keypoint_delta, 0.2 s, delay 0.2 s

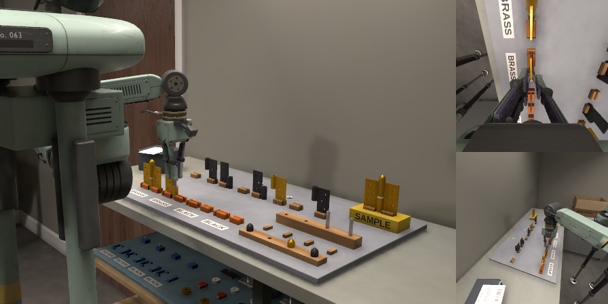R -140 334 1294, 0 100 0, 73 0 68, 12. Base. Camera 425, 0 21 98, 100 -2 0

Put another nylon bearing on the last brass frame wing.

R500510500509501508491501492
